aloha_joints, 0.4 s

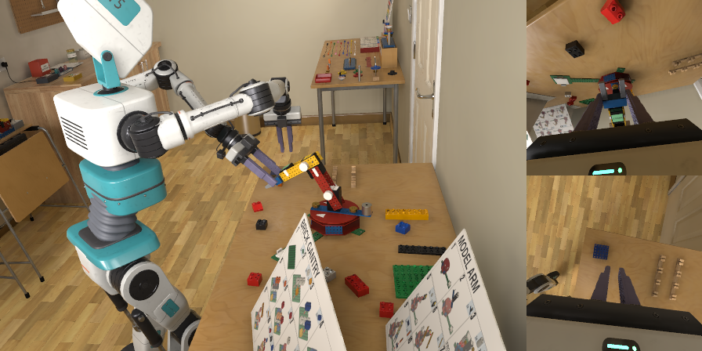R joints 100 22 -110 66 -74 65 -2, 627 -119 931, 19 17 -97, 67 -74 0, 20. L joints 102 -13 -116 89 47 -27 74, 419 -296 941, 32 -71 -63, 91 41 0, 53. Torso joints 362. Base. Camera -475 -1376 1607, 56 72 -42, 75 -65 -10
[1.784, -0.230, -2.027, 1.547, 0.815, -0.474, 1.296, 0.41, 1.740, 0.389, -1.913, 1.145, -1.298, 1.131, -0.037, 0.16, 0.362, 0.000, 0.000, 0.000]

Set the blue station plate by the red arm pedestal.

[1.750, -0.197, -2.018, 1.586, 0.736, -0.499, 1.327, 0.34, 1.741, 0.389, -1.913, 1.145, -1.298, 1.131, -0.036, 0.16, 0.362, 0.000, 0.000, 0.000]
